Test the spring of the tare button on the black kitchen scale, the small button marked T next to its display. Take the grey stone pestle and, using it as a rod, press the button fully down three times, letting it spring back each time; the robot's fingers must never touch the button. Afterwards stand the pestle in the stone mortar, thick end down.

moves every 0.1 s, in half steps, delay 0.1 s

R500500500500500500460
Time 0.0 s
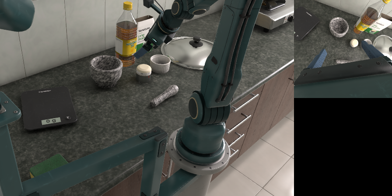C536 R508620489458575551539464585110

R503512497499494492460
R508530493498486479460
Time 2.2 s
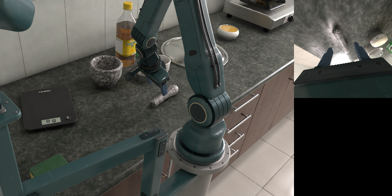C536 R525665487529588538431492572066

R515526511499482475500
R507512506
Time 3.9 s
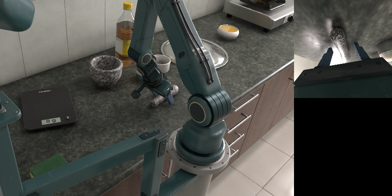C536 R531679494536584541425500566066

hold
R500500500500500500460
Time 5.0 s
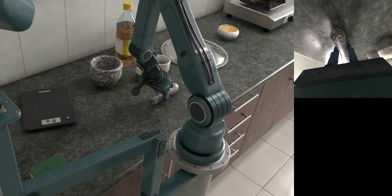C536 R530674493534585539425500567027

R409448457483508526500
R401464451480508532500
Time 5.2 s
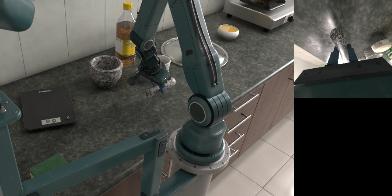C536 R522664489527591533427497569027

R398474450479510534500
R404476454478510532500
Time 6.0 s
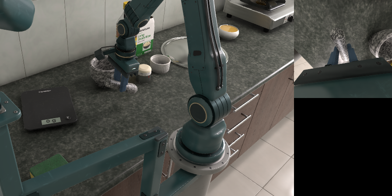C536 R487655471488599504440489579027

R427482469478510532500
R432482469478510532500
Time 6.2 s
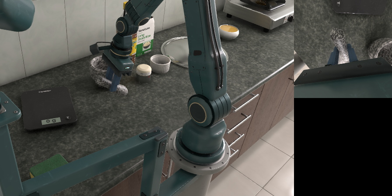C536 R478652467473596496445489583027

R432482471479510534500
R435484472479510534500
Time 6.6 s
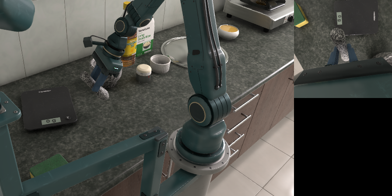C536 R466649461454588486453490587027

R442488474478510532500
R444490473478510532500
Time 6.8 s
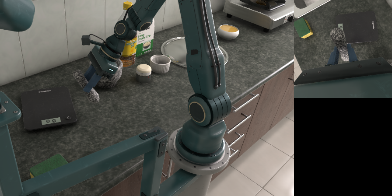C536 R459648458441578479458492590027

R447496474477510535500
R450506477477510535500
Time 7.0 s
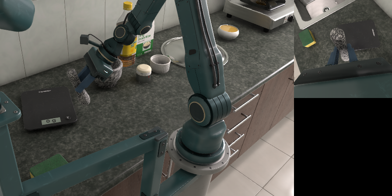C536 R454647455435572477461494592027

R463520483480508532500
R481534490486506523500
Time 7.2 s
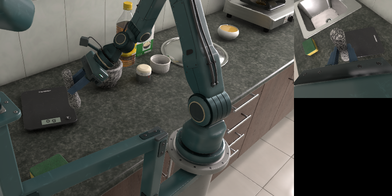C536 R448648452424559473465497594027

R495534498489506515500
hold
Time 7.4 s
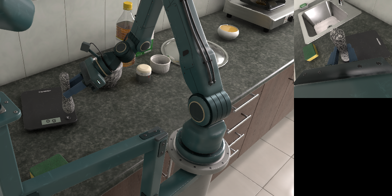C536 R447651452420553472467499594027

R500504500
hold
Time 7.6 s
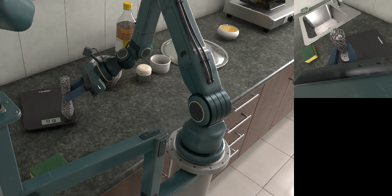C536 R447653452418550472468500595027

hold
R500510500
R500520500
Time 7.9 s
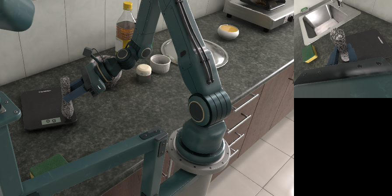C536 R447653452418550472468500595027

R500522500501500502500
R501518502
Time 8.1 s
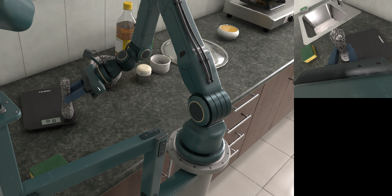C536 R447655452418550472468500595027

hold
hold
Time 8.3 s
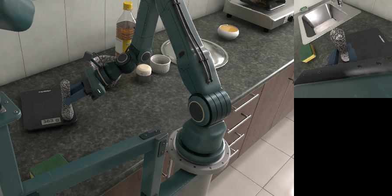C536 R447656452417549472468500595027

R500500500
R500492500
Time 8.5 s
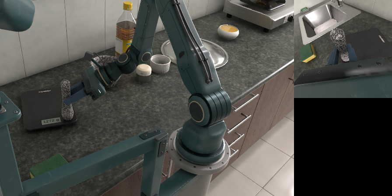C536 R447656452417549472468500595027

R500484500
R502482499
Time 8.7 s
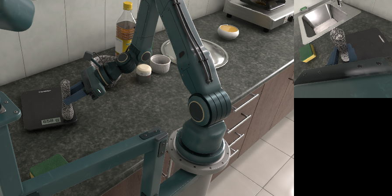C536 R447655452418550473468500595027

R502496499
R500512500500500500500
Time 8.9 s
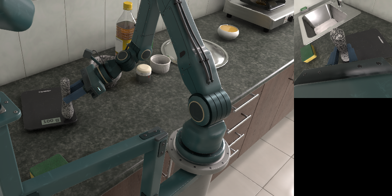C536 R447654452418550473468500595027

R500520500
R500516500
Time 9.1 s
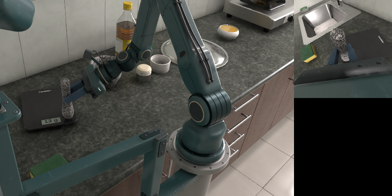C536 R447655452418550473468500595027

R500510500
R500508500
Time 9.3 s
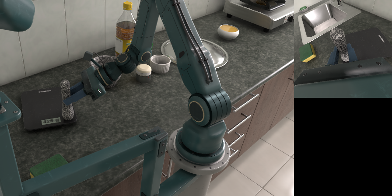C536 R447656452417549472468500595027

R500500500
R500492500
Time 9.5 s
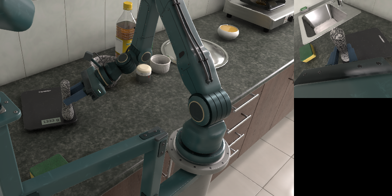C536 R447656452417549472468500595027

R500484500
R500482500
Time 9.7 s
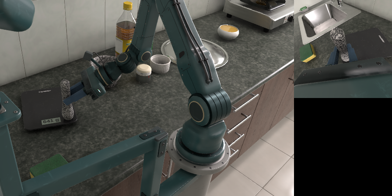C536 R447655452418550473468500595027

R500494500
R500512500
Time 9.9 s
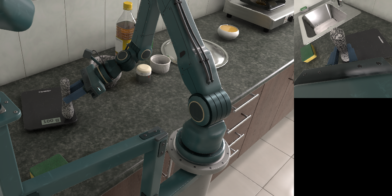C536 R447654452418550473468500595027

R501520502
R501518502
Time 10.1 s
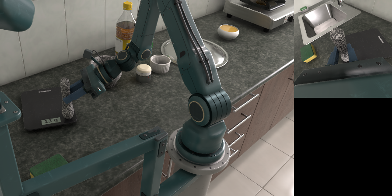C536 R447656452418550473468500595027

hold
hold
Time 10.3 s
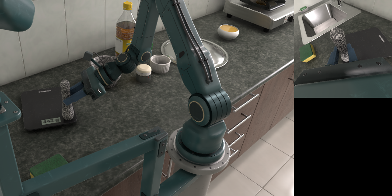C536 R447656452418549472468500595027

R500488500
R501466504502502495500
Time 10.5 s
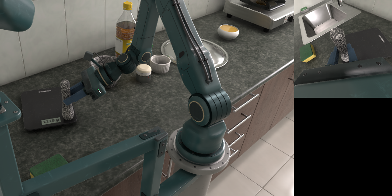C536 R447656452417549472468500595027

R501442525506508487500
R504434552507514475500
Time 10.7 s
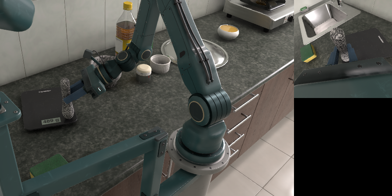C536 R447653452418551473468500595027

R510440580507518469500
R516456595507522469500
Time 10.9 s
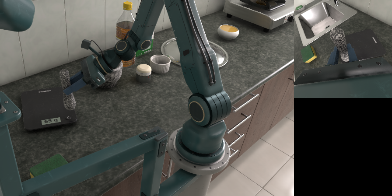C536 R447647457421558478473500596027

R525464604506522476500
R532464606503520486500
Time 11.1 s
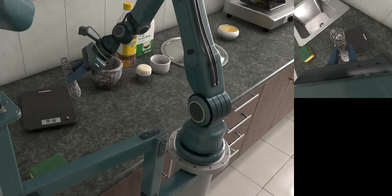C536 R448642466427567485480500598027

R537466608502520495500
R540470605502520499500
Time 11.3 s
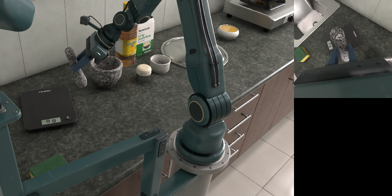C536 R452638480431572492488500599027

R541476608500520500500
R542484610500520500500
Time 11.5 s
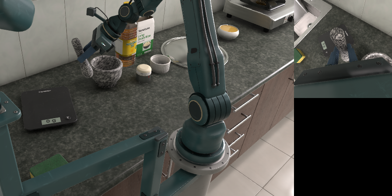C536 R455636488431572496494499600027

R541496608500520500500
R542506604501520504500
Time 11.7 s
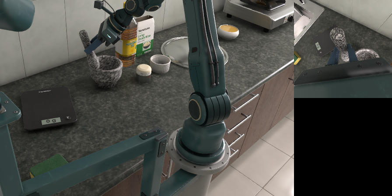C536 R460634502431572502502500600027

R541532581501518514500
R540558551504516526500
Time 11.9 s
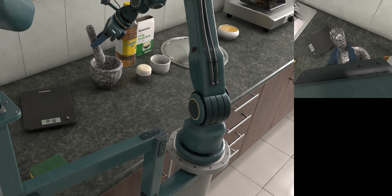C536 R464635511430572506508500600027

R532572522506514532500
R526570505506512530500
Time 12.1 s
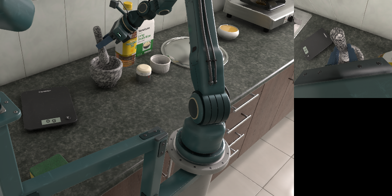C536 R469642517423563512515500599027

R516558498504508522500
R510546498501504514500
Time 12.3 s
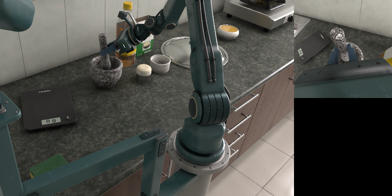C536 R471649517418554516519500598027

R504530499501500508500
R504522499
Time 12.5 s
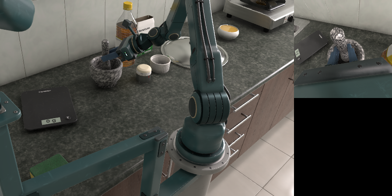C536 R471653517416551517520500598027

hold
hold
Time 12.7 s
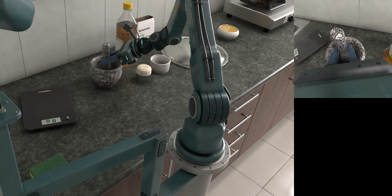C536 R472655517415550517520500598027

R499506498499500498540
R499506498499500498540
R499506498499500498540
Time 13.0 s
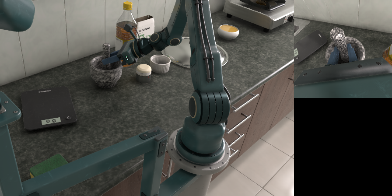C536 R472655517415549517520500598027

R499506498499500498540
R499506498499500498540
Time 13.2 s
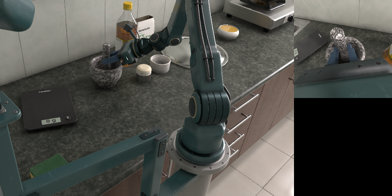C536 R472655517415550517520500598050

R500502500499500498528
R500500500
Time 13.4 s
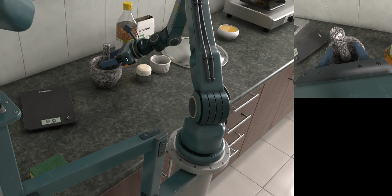C536 R472656517415550517520500598067

hold
hold
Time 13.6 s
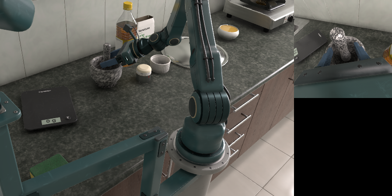C536 R472655517415550517520500598078

hold
R504498499
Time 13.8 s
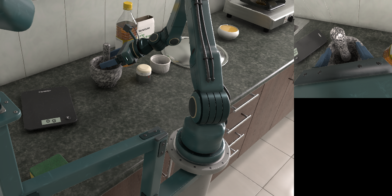C536 R472655517415550517520500598078

R529480493497500488500
R556458488496500474500
